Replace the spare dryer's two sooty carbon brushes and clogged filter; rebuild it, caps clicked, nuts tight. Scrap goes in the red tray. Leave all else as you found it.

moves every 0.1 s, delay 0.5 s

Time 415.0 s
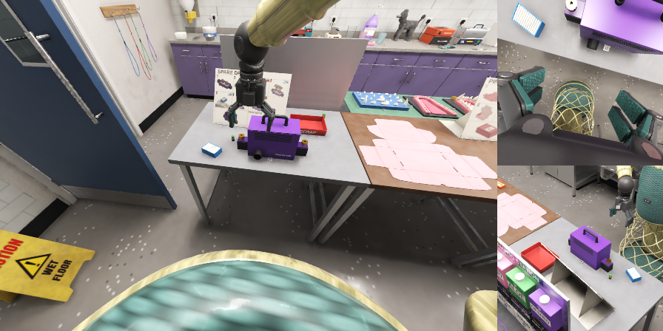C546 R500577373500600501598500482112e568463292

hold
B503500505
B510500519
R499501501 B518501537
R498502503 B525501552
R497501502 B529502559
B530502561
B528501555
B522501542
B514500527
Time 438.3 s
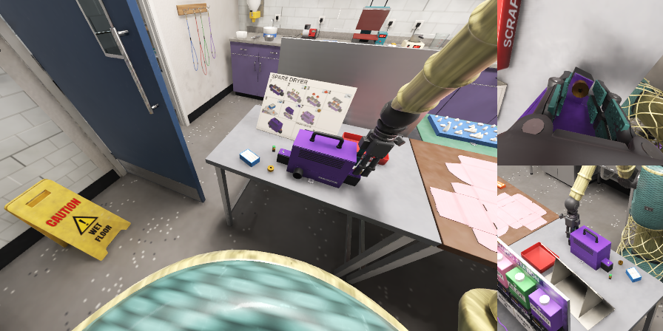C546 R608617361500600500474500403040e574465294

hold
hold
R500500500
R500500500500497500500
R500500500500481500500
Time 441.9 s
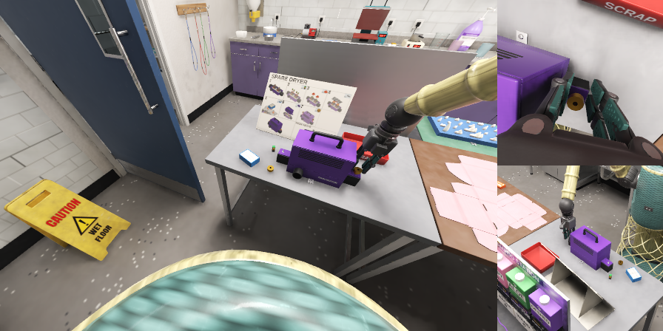C546 R610618366492600503591508458034e617474280

R516500530
R513500506
R499499477
R486498460
R482498471
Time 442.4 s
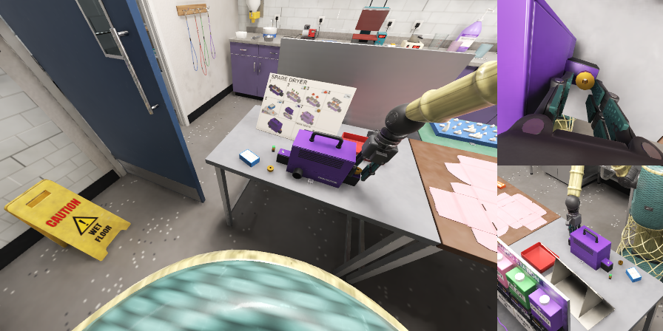C546 R606618359493600504590508458035e613470278

R486499495
R500500524
R512501540e510517522
R516501530
R513501506
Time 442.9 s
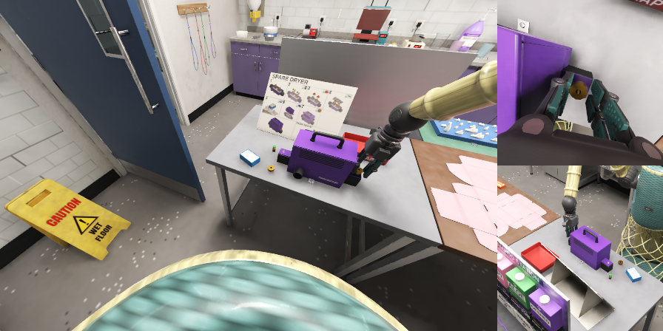C546 R608617358492600504590509458034e616471275

R499500477
R486498460
R482498471
R486499495
R500500524
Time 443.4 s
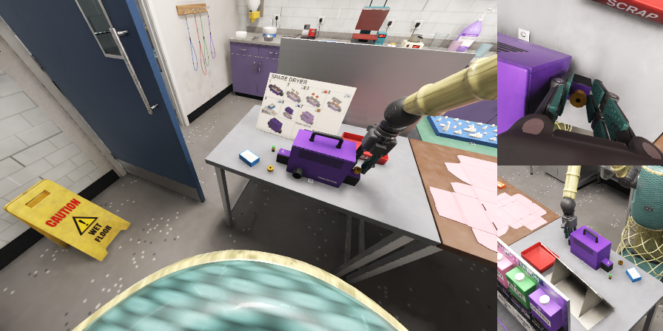C546 R609617366493600503591508458033e615473280

R513501540e510517521
R516500530
R514500505
R499500477
R486499461
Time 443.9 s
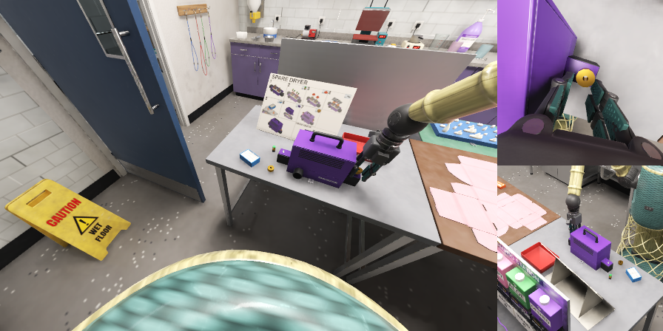C546 R605617357492600504590509458034e613469276

R482499471
R486499495
R500499523
R510499539499503500500e505514521
R507500521498523500500e488502517
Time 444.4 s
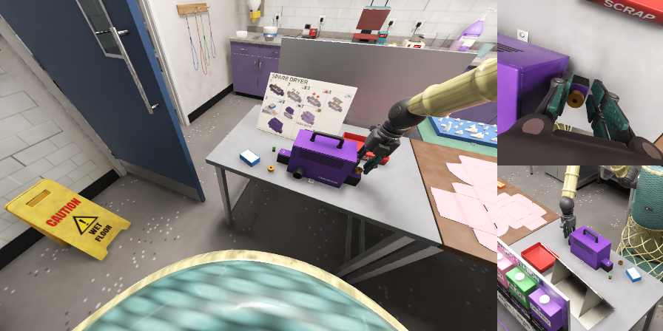C546 R610617363492600504590509458034e617472277

R498500494497545500500
R493498486497557500500
R496498493497559501500
R501500500496559502500
R503501500496559501500e455496519
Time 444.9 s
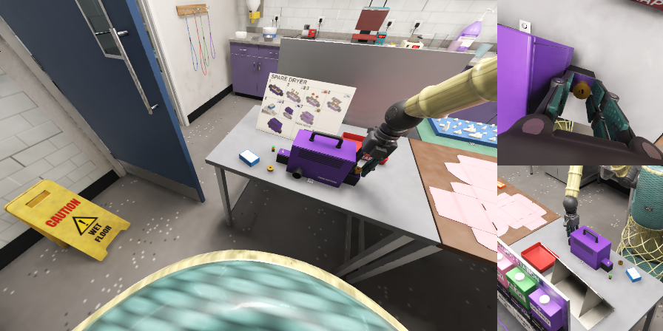C546 R608617364493600503590508456035e614472280

R500499500496557497500
R497498500495553494500
R498500501497534495500
R500501501499513498500
hold
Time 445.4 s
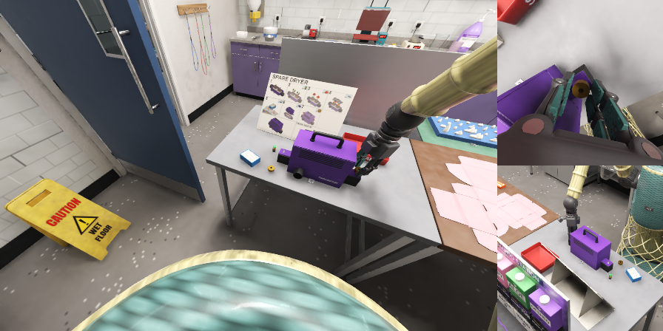C546 R607617361493600503513504401033e591465287

hold
hold
hold
hold
hold
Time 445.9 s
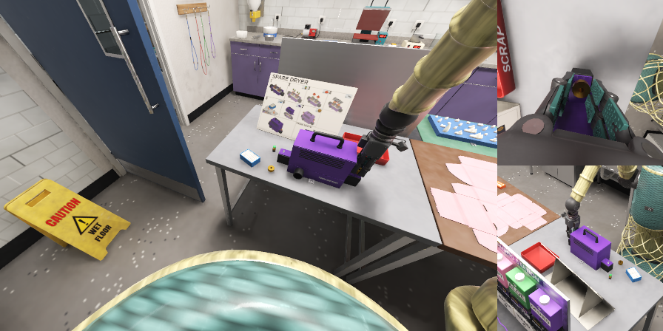C546 R607617361500600500443500418033e567466297

R499499500
hold
hold
hold
R499500500500496500483
